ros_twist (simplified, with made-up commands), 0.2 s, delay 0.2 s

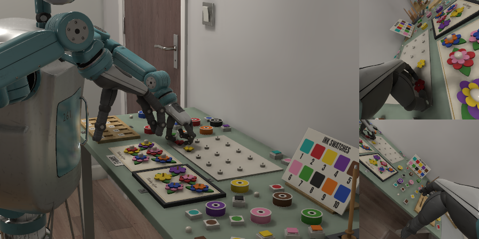R 361 -324 263, 0 0 -100, 86 50 0, 96, tips 15 -12 123, 21 106 124, 4 106 125. L 389 382 7, 0 0 -100, -86 50 0, 20, tips 17 -22 106, 17 -72 108, 6 -43 74. Base. Camera 562 -1302 564, -10 96 -27, 99 10 0

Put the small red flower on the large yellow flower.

right_twist: {linear: {x: 0.000, y: 0.000, z: 0.000}, angular: {x: 0.00, y: 0.00, z: 0.00}}
right_gripper: {position: 0.096}
right_thumb: {thumb_x: 0.000, thumb_y: 0.000, thumb_z: 0.000}
right_index: {index_x: 0.000, index_y: 0.000, index_z: 0.000}
right_middle: {middle_x: 0.000, middle_y: 0.000, middle_z: 0.000}
left_twist: {linear: {x: 0.000, y: 0.000, z: 0.000}, angular: {x: 0.00, y: 0.00, z: 0.00}}
left_gripper: {position: 0.012}
left_thumb: {thumb_x: 0.003, thumb_y: -0.008, thumb_z: 0.000}
left_index: {index_x: 0.001, index_y: 0.013, index_z: 0.001}
left_middle: {middle_x: 0.000, middle_y: 0.000, middle_z: 0.000}
cmd_vel: {linear: {x: 0.000, y: 0.000}, angular: {z: 0.00}}
